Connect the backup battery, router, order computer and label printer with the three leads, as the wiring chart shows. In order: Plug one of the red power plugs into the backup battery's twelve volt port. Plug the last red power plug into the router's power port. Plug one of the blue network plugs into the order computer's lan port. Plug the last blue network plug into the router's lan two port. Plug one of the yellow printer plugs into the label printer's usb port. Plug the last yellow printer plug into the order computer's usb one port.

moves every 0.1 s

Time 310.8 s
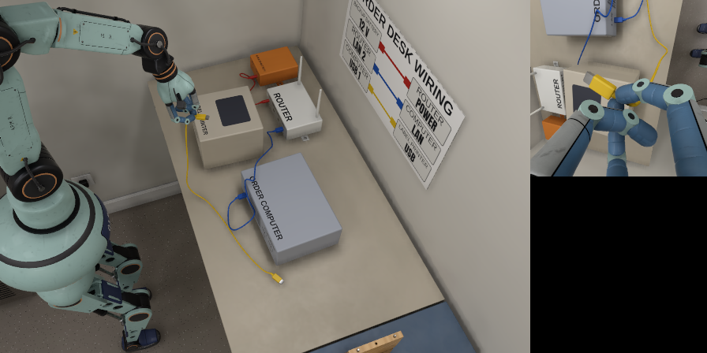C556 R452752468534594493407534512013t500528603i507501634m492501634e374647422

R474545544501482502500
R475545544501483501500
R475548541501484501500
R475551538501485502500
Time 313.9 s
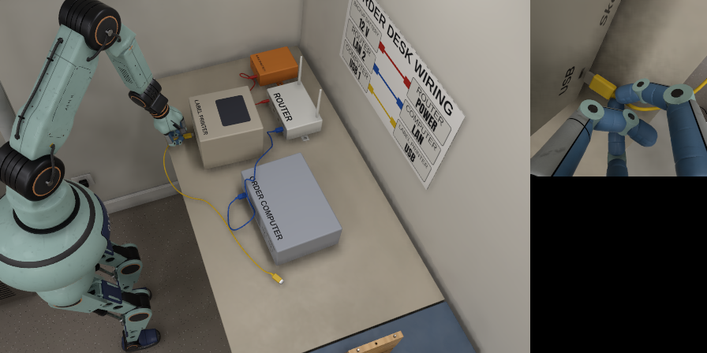C556 R432822505529595509408530477013t500528603i507501634m492501634e403680473

R502501502
R503501502
R504500501
R504499501
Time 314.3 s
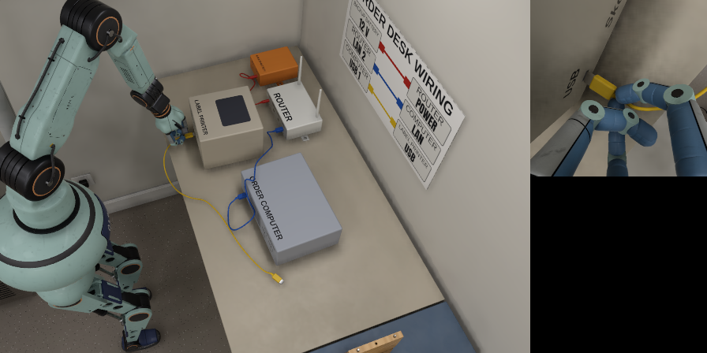C556 R433822506529595509408530477013t500528603i508501635m492502635e403680473

R505500501
R504500501
hold
hold
hold
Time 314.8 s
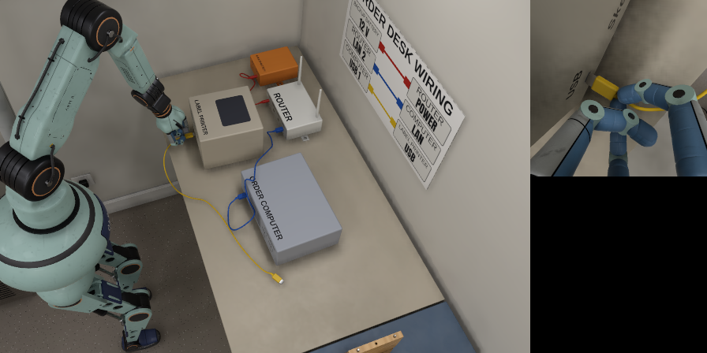C556 R433822506529595509408530477014t500528603i508503635m493504635e403680473

R498500500
R495500499
R495500499
R498500499
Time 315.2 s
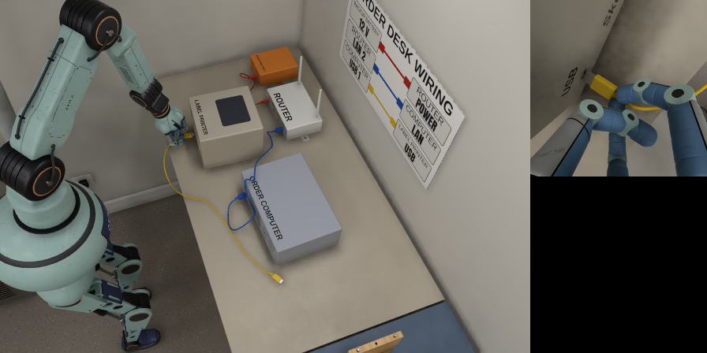C556 R432822506529595509408530477013t500528603i508502635m492502635e403680473

hold
hold
R500501501
R501501501
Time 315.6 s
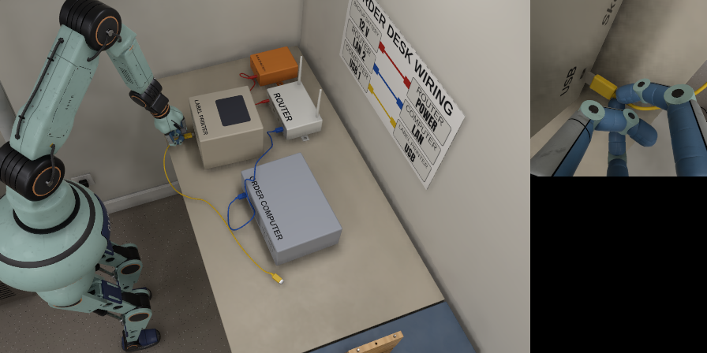C556 R432822506529595509408530477013t500528603i508502635m492502635e403680473

R503501501
R504500501
R505500501
R505500501
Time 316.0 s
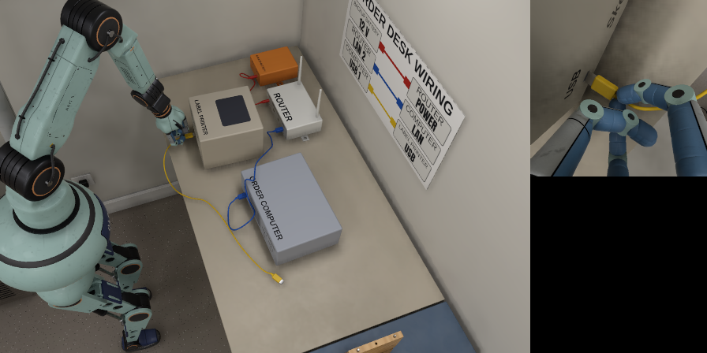C556 R433822506529595509408530476014t500528603i507503635m492503635e403680473

R505500501
hold
hold
hold
R499500499
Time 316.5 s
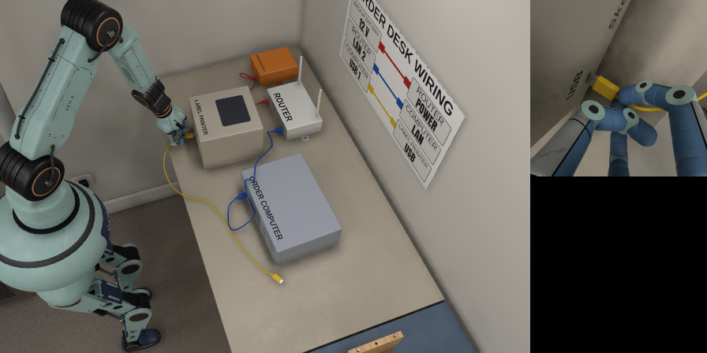C556 R433822506529595509408530476015t500528603i507504635m492505635e404680473

R496500498
R496501499
hold
R499500500
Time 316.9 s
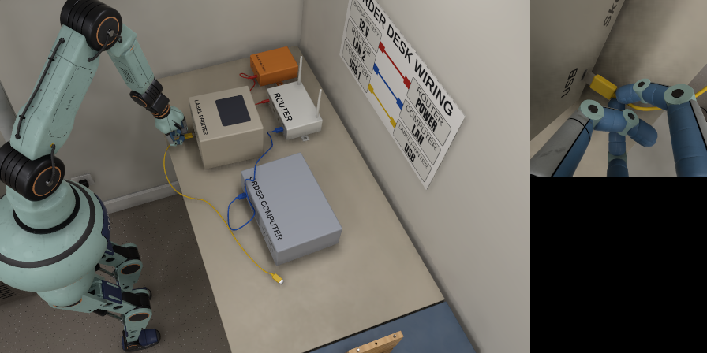C556 R432822506529595509408530477013t500528603i508502635m492502635e403680474

hold
hold
R500498499
R501496498
hold
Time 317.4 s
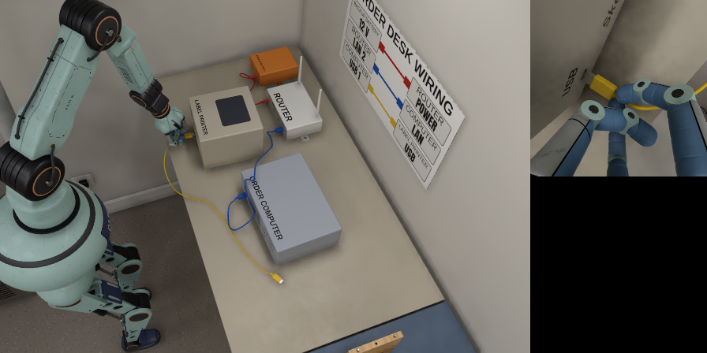C556 R432822506529595509408530477013t500528603i508502635m492502635e403679473

R503499500
R504500501
R505500501
R504500501504500501500
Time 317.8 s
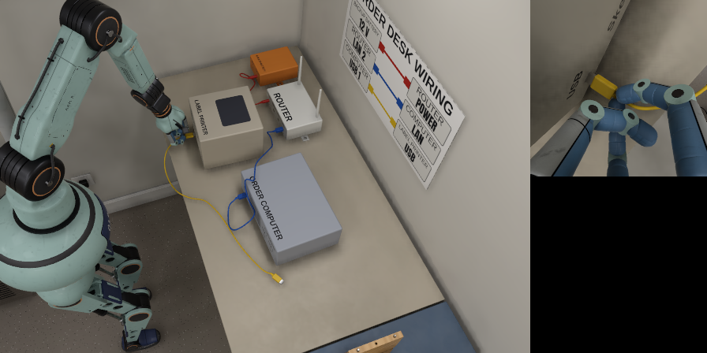C556 R433821506529595509408530477014t500528603i508502635m492502635e403679473

R503500501508500502500
R502500500507500501500
R502500500500500499500
R502500501493500498500
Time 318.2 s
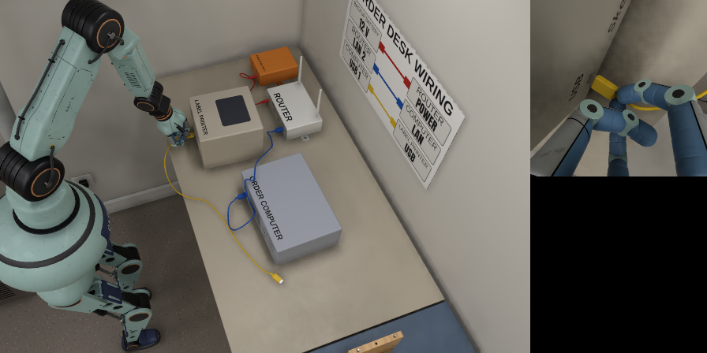C556 R434821506528595515407531478014t500528603i508503635m492503635e405679471

R502500502489501497500
R501500501488500497500
R501500500494500498500
R501500500504500501500
